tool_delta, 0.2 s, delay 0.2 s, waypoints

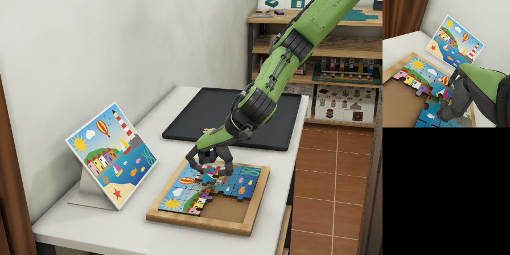R 30 570 999, -3 100 2, -92 -4 38, 28, tips 16 18 107, 16 77 108, 7 45 63, -10 43 56. Base. Camera 623, -1 40 91, 100 3 0

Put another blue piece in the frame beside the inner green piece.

R499501500500500501485t500508497i501492498m500499500r500499500 B500500548
